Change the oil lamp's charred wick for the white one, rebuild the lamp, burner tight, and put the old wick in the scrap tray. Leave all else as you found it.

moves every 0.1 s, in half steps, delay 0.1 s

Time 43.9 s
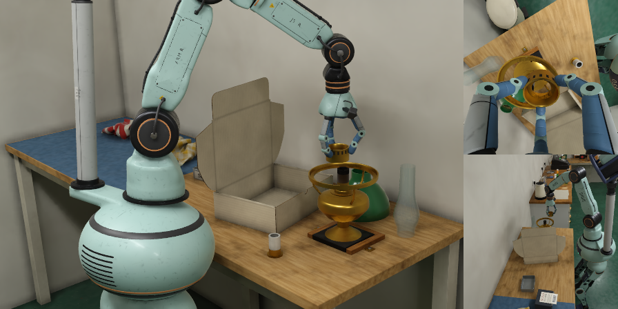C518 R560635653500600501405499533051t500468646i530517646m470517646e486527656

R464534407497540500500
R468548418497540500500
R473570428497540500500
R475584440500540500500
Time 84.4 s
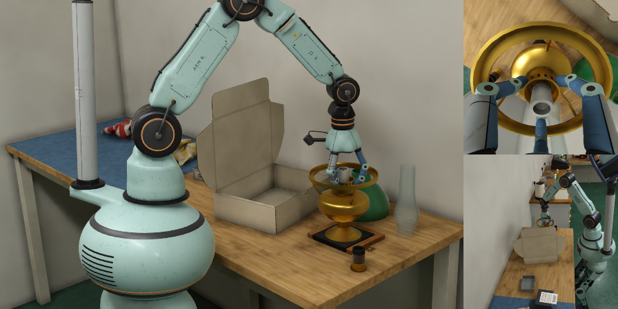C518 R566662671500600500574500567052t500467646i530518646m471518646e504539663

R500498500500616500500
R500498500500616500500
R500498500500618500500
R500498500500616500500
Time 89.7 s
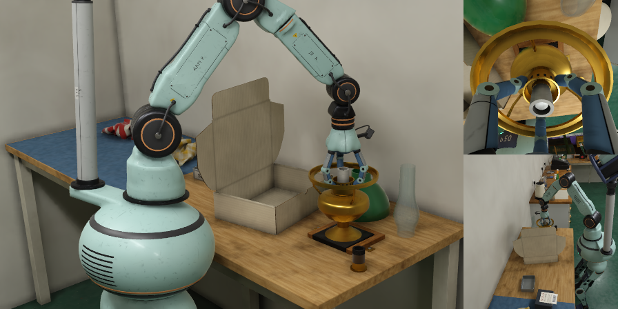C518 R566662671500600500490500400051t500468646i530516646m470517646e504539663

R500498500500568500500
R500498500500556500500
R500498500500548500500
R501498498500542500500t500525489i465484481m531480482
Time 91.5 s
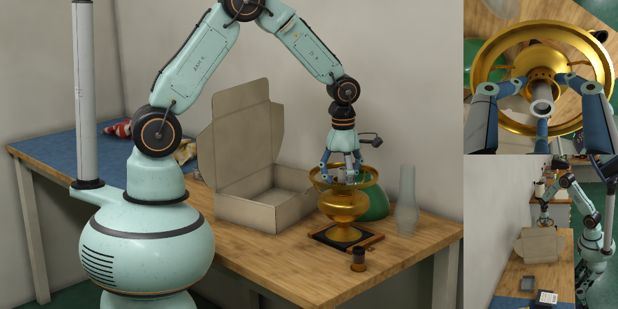C518 R567662671500600500418500442051t500468646i532514646m473520646e504539664

Rt500503499i495499499m503497499
Rt500498500i501501500m499501500
Rt500497500i502503500m497502500
Rt500493500i505505500m493503500
Rt500492500i504506500m492502500
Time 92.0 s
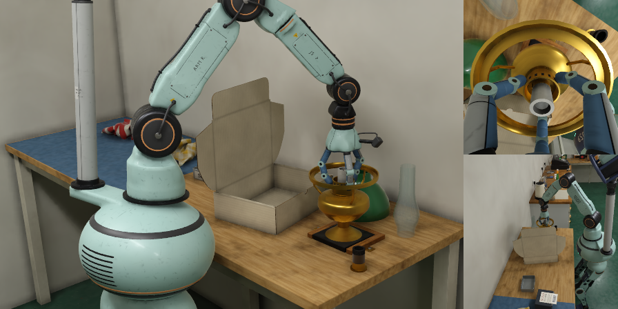C518 R567662671500600500417500443058t500464646i535516646m470522646e504539663

Rt500495500i502504500m494500500
hold
Ri499501500
hold
Rm500499500
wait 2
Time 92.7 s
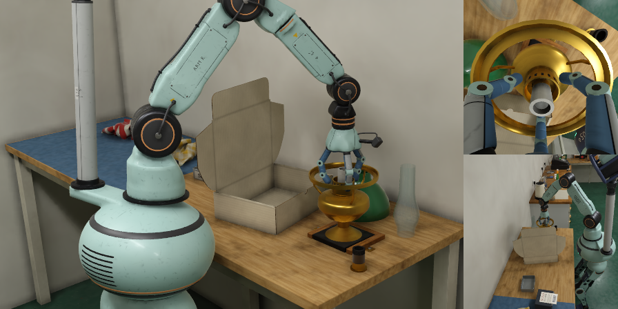C518 R567662671500600500417500444069t500458646i537521646m463521646e504539663

hold
hold
R500502500
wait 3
R500482500
R500458500
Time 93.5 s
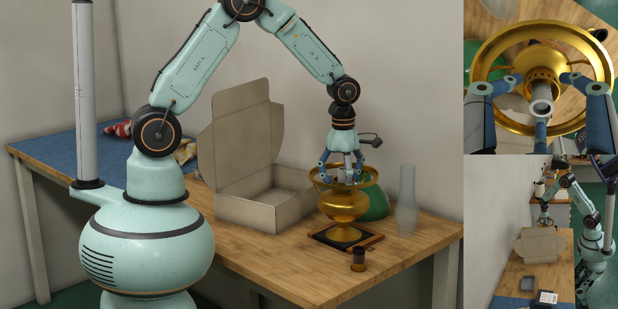C518 R567662671500600500417500444069t500458646i537521646m463521646e504539663

R501432498
R506416499i499500500m501500500
R526414502
R552424503
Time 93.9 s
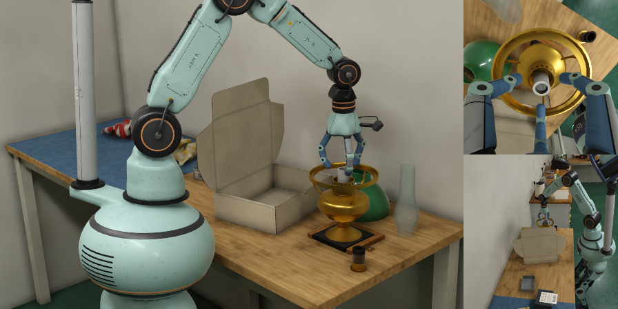C518 R567648671500600500417500444069t500458646i537521646m463521646e497534662

R577454506t500504500i494497499m505497499
R596486507t500502500i498499500m501499500
R603504508t500506500i492496499m507496499
R601510507501498498500t500499501i500500501m499500501
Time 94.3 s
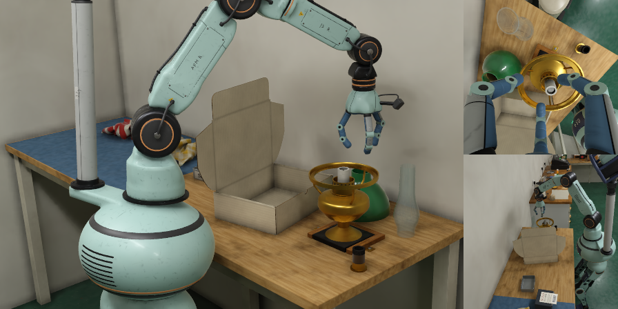C518 R583637672500600500417499444062t500460646i533519646m466520646e504539662

R599512507t500499501i502501501m499500501
R591512507t500499501i503501501m498501501
R568508505
R545506503t500501500
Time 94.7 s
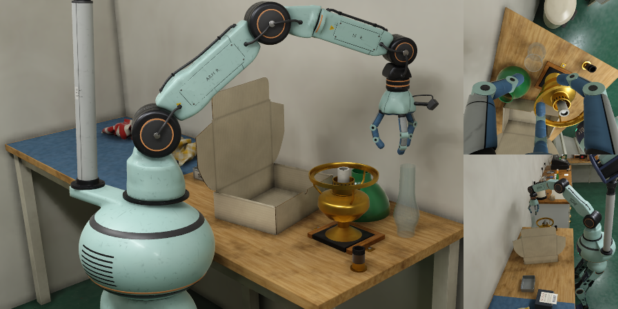C518 R604640674499600500418500443062t500460647i533519647m466519647e521556663

R520502502
hold
hold
hold
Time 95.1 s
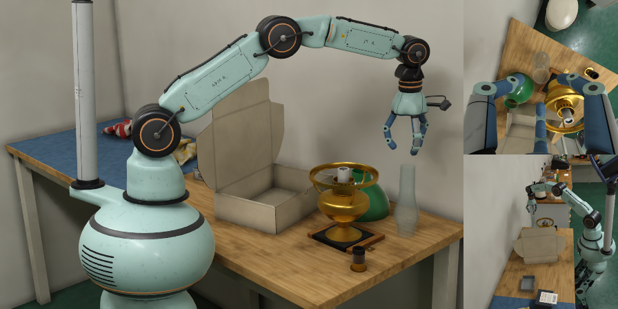C518 R610640674500600500418500443062t500461647i534519647m466519647e526562663

R501516498
R501534498i499500500m501500500
R500552500
R499562502
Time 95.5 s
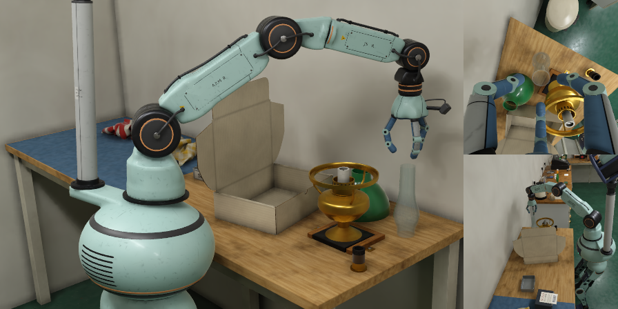C518 R610644674500600500418500443061t500461647i534519647m466519647e526563663

R500560500
R500548500
R500536500
R500526500
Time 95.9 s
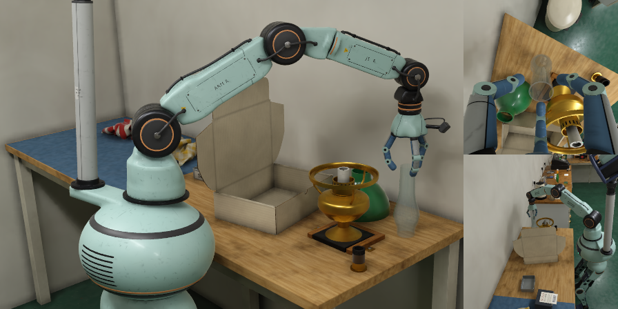C518 R610656674500600500418500443061t500461647i533519647m467519647e528567663

R500514500
hold
hold
Rt500507500i494497500m505497500
Rt500513500i489494500m510494500
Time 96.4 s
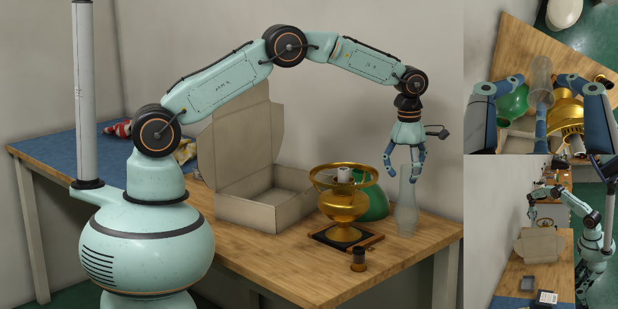C518 R610660674500600500418500443061t500461647i533519647m467519647e529568664

Rt500513500i489493500m510494500
Ri490494500m510494500
Rt500506500i498498500m505497500
Rt500504499i496497498m503498499
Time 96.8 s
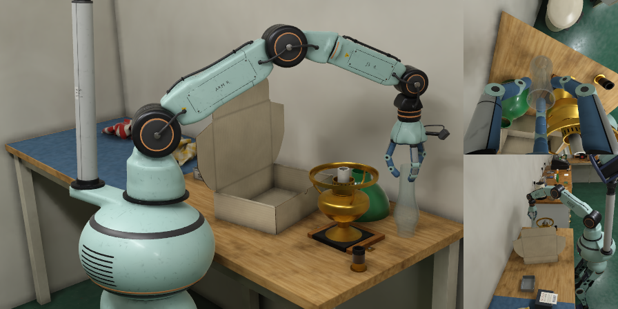C518 R610660674500600500418500443038t500474647i523514648m476514647e529568664

Rt500508496i490494495m508495496
Rt500509496i488493494m510494495
hold
hold
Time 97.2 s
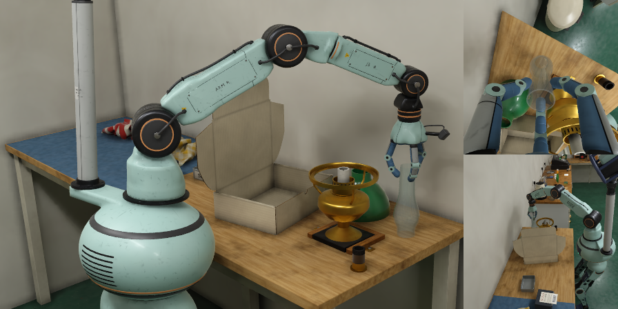C518 R610660674500600500418500443036t500475647i522513647m477513647e529568664

R500478500i490493496
R497452500
R493424500
R490404497
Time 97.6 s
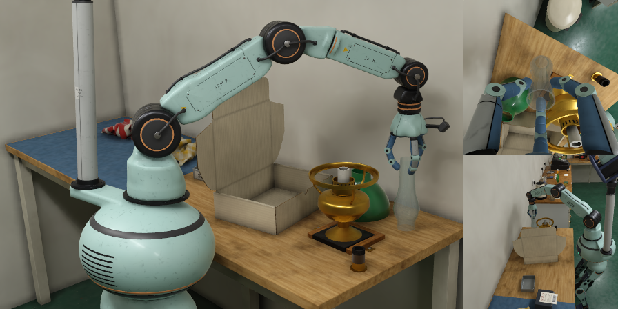C518 R610653674500600500418500443036t500475647i522513647m477513647e528566663

R484392498t500511496i487492495m512494495
R481392499t500512495i486491493m513493494
R480392498499498502500i485491493m514492494
R475394497
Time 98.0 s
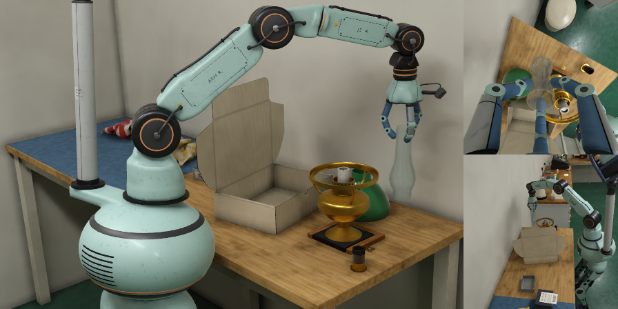C518 R607630674501600500418501443035t500475647i522513647m477513646e521556662

R465396497
R454404496
R435418495
R416436494
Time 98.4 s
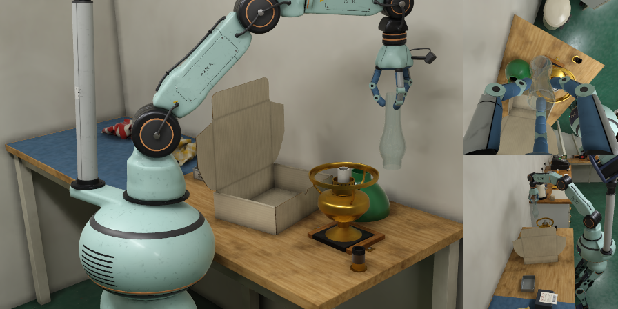C518 R598607673500600500418500443035t500475647i522513647m477513646e513546661

R401456493
R394472493
R400496492
R411518493
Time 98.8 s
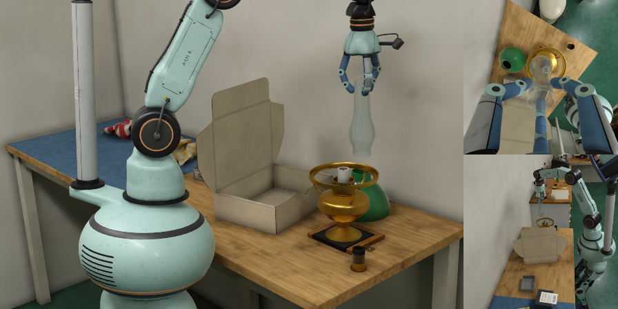C518 R576599671501600500418501443035t500475647i522513647m477513646e493531660

R449546495
R482564497
R500560500
R502542501
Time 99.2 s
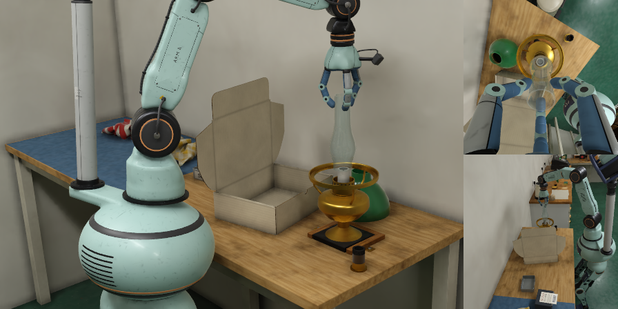C518 R566610670500600500418500443035t500475647i522513647m477513646e482526659

R500520500
hold
Ri486490494m514493494
hold
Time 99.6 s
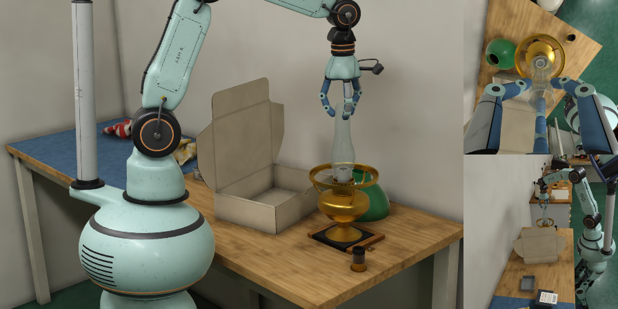C518 R566614670500600500418500443035t500475647i522513647m477513646e484527659

hold
R503502502
R505506504
R503508502
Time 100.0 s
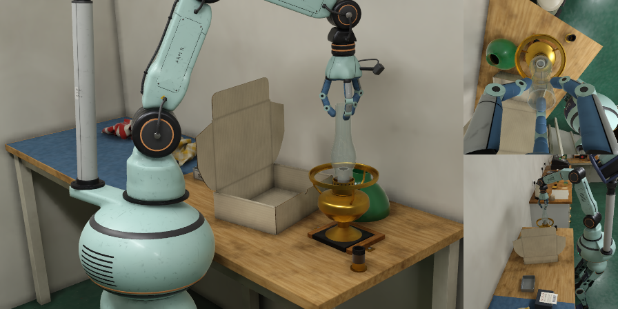C518 R567615671500600500418500443035t500475647i523513647m478514646e484527659

R500510500
R499510502
R499510502
R500510500
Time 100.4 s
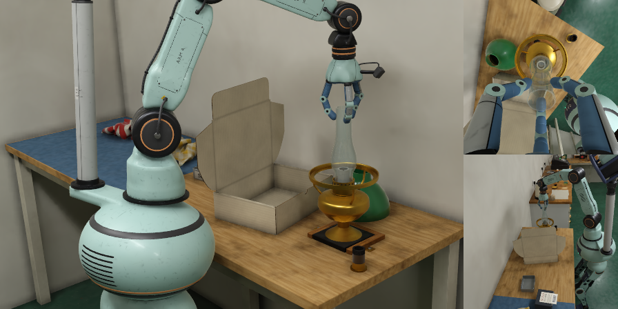C518 R567617671500600500418500443035t500475647i523513647m478514646e485527660

R500510500
R500508500
R500508500
R500510500
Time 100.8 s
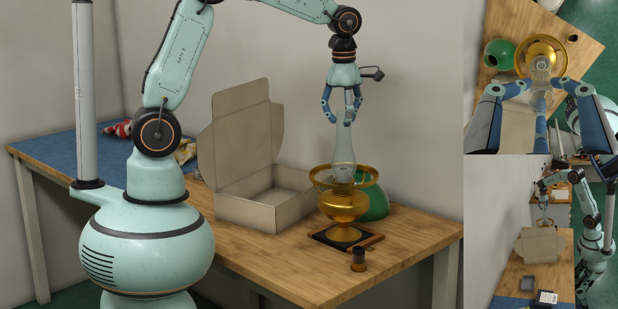C518 R567619671500600500418500443035t500475647i523513647m478514646e486528660

R500510500
R500500500
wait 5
Rt500510496i486491493m513492494
Rt500505498i493496497m506496497
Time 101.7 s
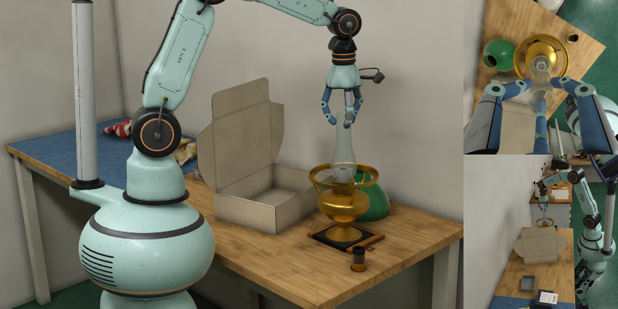C518 R567620671500600500418500443035t500476646i523513647m478514646e486528660

Rt500499500i500500501m500501500
Rt500498500i502501500m498502500
Rt500496500i504502500m497502500
Rt500490500i508505499m492504500
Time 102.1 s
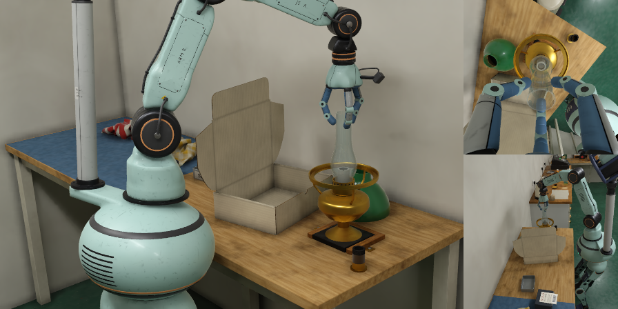C518 R567620671500600500418500443040t500473647i524514647m476515646e486528660

Rt500492500m494503500
Ri504502500
hold
hold
R500480500
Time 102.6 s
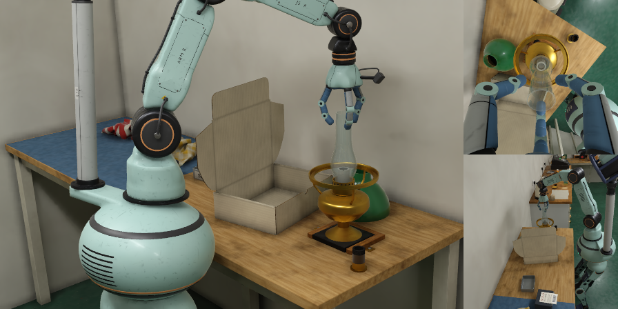C518 R567620671500600500418500443055t500465647i531518647m470518646e486528660

R500456503m499500500
R505434516500498500500
R515428538500496500500t500498500i502501500m498501500
R529456565500492500500
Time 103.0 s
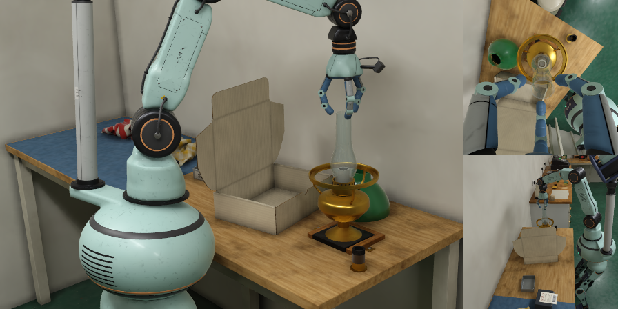C518 R568611673500600500419500442055t500465647i531518647m469518646e484527660

R538496587500488500500t500496500i503502500m497502500
R540532591502488501500m498501500
R534556579502488501500t500497500i503502500m497502500
R528576567500488500500t500498500m498501500
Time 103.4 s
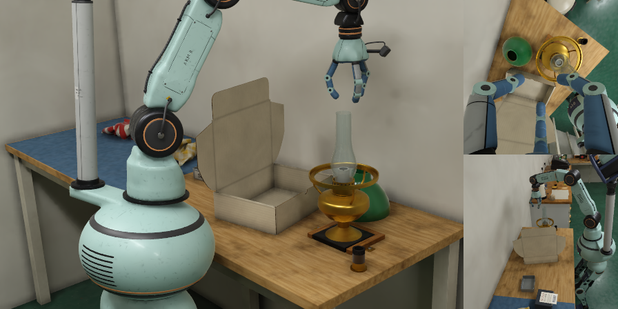C518 R575608689500600500423500436062t500461647i534519647m466520646e492532666

R523590556501488498500t500497500i503502500m497502500
R521594550501488498500
R522596548501488498500t500497500i503502500m497502500
R524596549501488498500
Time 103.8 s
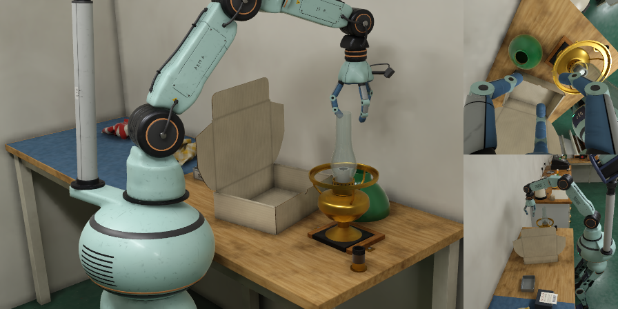C518 R581627702500600499429499429068t500458647i536521647m464521646e502541673

R523596551501488498500t500497500i503502500m497501500
R519592548501488498500t500497500i502501500
R520586544501490498500i502501500m498501500
R514566535501492498500
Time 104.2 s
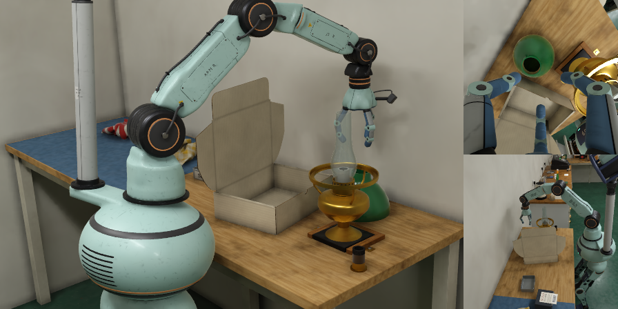C518 R586648713500600499436499423075t500455647i539523647m461522646e512552681

R510544524t500499500m499501500
R505522511500498500500
hold
hold
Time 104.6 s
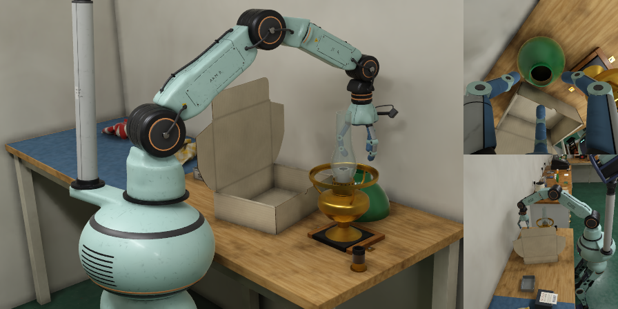C518 R588658719500600499439499421077t500453647i540523647m460523646e516560685

R500498500
R500502500
R500520500
R500542500t500501500i499499500m501499500
R498556499
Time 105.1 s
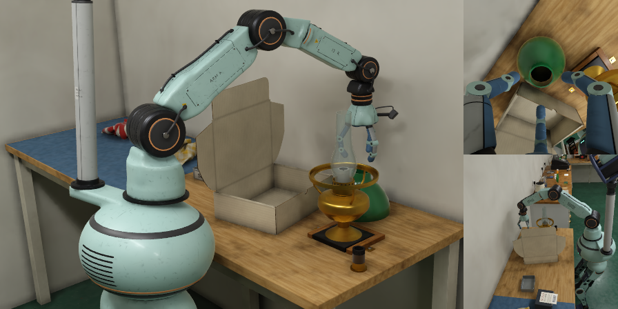C518 R588660719500600499439500420077t500453647i540523647m460523646e517561685

R498560499
R499548502503500500500
R499532502
R500516500
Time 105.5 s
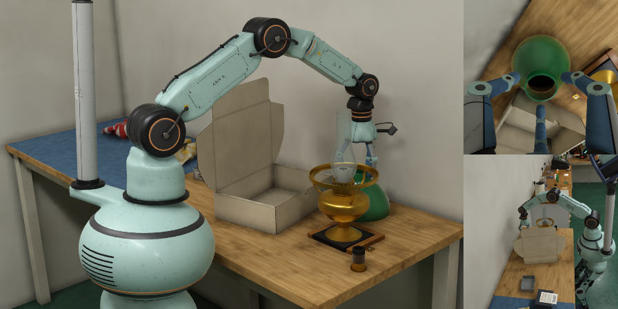C518 R588672719500600500439500420076t500454647i539523647m460523646e520566686

hold
hold
Rt500506500i495497500m505497500
Rt500512500i489494500m510494500
Rt500512500i489494500m510494500
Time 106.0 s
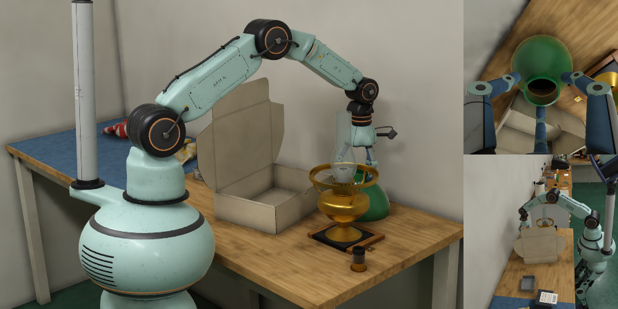C518 R588674719500600501439500420073t500455647i538522647m461522646e520567686

Rt500508500i493496500
Rt500501499i496497498m503498499
Rt500506497i489493495m510495496
Rt500512496i482490493m517491494
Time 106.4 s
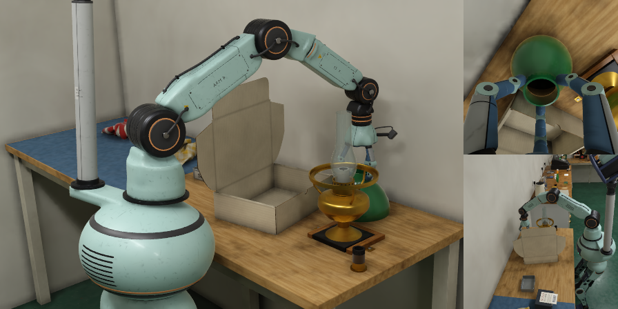C518 R588674719500600501439500420056t500464647i532518647m468518647e520567686

Rt500513496
hold
hold
R500480500
R500456500
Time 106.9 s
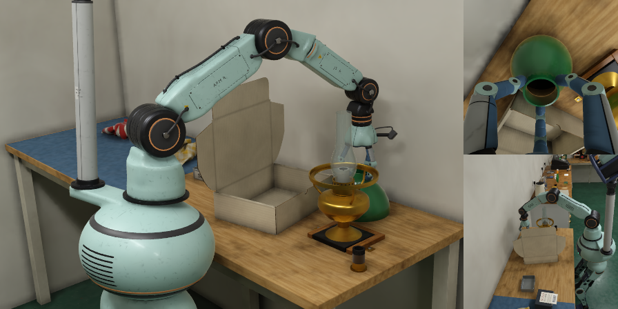C518 R588674719500600501439500420054t500466646i531517646m469517646e520567686

R498426499498504499500
R498404499498506499500
R500392500500506500500
R501394498499506502500
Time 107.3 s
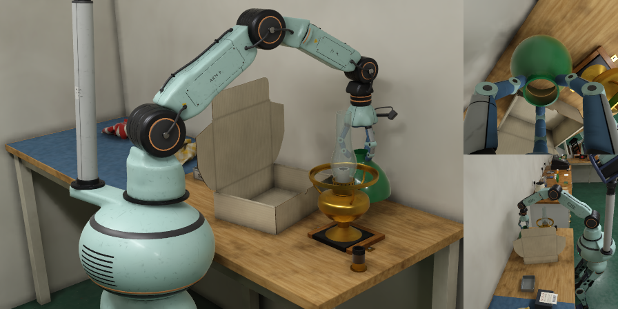C518 R588656719501600500437501422054t500466646i531517646m469517646e516560685

R500394497499508502500
R498394499500508500500
R497394498500506500500
R497394493500508500500
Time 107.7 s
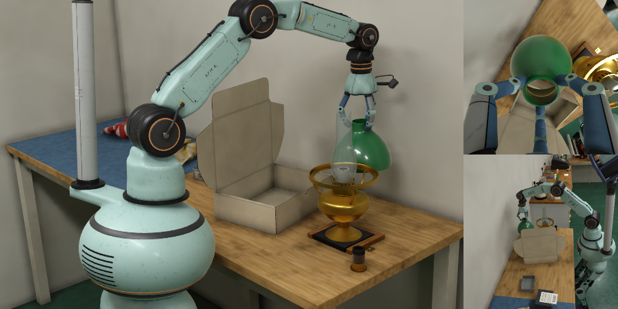C518 R587633719501600500433500426054t500466646i531517646m469517646e511552682

R495394484500508500500
R489396475499508502500
R485400467499508502500
R482402460500506500500
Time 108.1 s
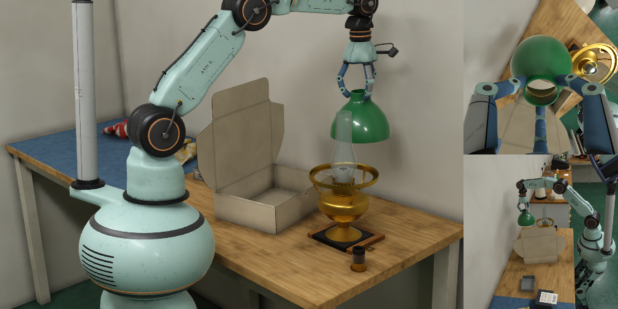C518 R586610714500600500428500430054t500466646i531518646m469517646e507547679

R480406453500506500500
R478408452500508500500
R477410449499508502500
R475416442499506502500
